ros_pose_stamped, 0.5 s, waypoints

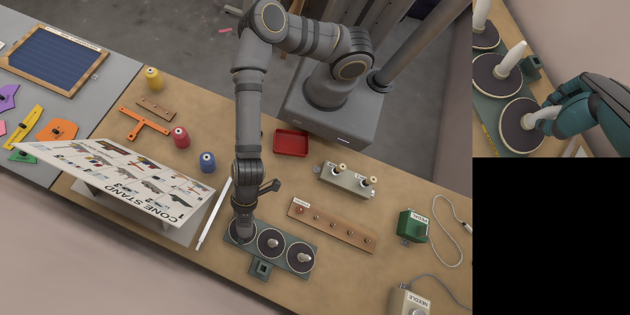R 551 -70 79, 0 0 -100, 94 34 0, 15, tips 13 25 104, 18 53 105, 4 53 105. Base. Camera 620 -101 761, -35 -10 -93, -40 91 5
pose: {position: {x: 0.5514, y: -0.0699, z: 0.0787}, orientation: {x: -0.574, y: -0.819, z: 0.000, w: 0.000}}
gripper: {position: 0.0146}
thumb: {thumb_x: 0.0127, thumb_y: 0.0254, thumb_z: 0.1043}
index: {index_x: 0.0177, index_y: 0.0528, index_z: 0.1053}
middle: {middle_x: 0.0038, middle_y: 0.0525, middle_z: 0.1050}
base: {forward: 0.0000, left: 0.0000, turn_left: 0.000}

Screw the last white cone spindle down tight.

pose: {position: {x: 0.5510, y: -0.0690, z: 0.0781}, orientation: {x: -0.822, y: -0.569, z: 0.002, w: 0.002}}
gripper: {position: 0.0000}
thumb: {thumb_x: 0.0137, thumb_y: 0.0353, thumb_z: 0.1016}
index: {index_x: 0.0178, index_y: 0.0470, index_z: 0.1037}
middle: {middle_x: 0.0037, middle_y: 0.0503, middle_z: 0.1047}
